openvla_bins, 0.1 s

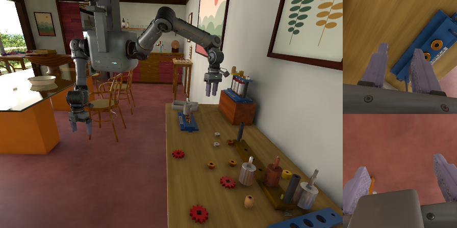R -525 99 1029, -4 92 40, -96 -14 23, 94. L 237 -121 1046, -3 92 39, -90 14 -41, 35. Base. Camera 1303, 4 -92 -40

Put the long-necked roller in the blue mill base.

128 128 128 128 128 128 255 128 128 128 128 128 128 96 128 145 123
